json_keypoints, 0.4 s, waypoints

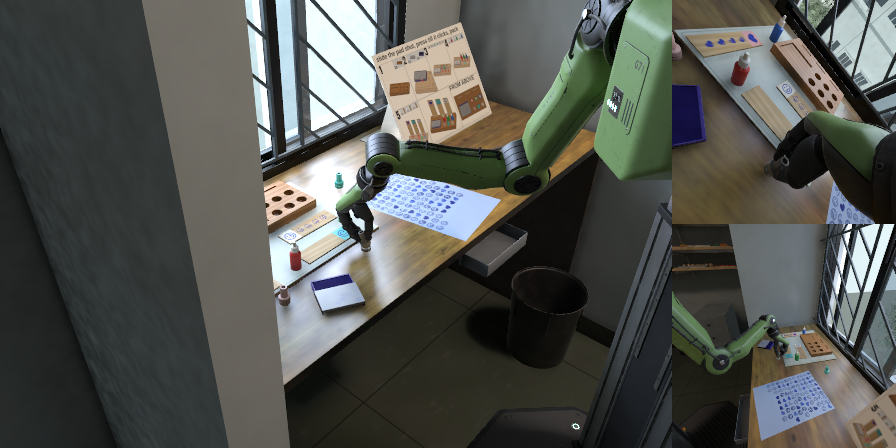R 465 -309 788, -29 4 -96, 79 -55 -26, 4, tips 15 35 124, 24 56 126, 6 53 125, -10 43 55. Base. Camera 546 762 1552, -2 -82 -57, -100 3 -2
{"arm": {"points": [499.8, -314.0, 902.6, 455.3, -302.3, 791.1, 474.6, -315.6, 784.7], "thumb": [15.4, 34.7, 124.2], "index": [24.4, 55.6, 125.6], "middle": [6.3, 52.5, 125.0], "ring": [-10.0, 42.8, 55.3]}, "base": [0.0, 0.0, 0.000]}

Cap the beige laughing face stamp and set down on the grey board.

{"arm": {"points": [489.6, -311.0, 904.0, 458.9, -305.5, 787.7, 476.0, -315.5, 784.4], "thumb": [19.2, 51.1, 118.9], "index": [21.1, 42.4, 120.3], "middle": [6.0, 48.8, 123.2], "ring": [-10.0, 42.0, 55.8]}, "base": [0.1, 0.0, 0.000]}
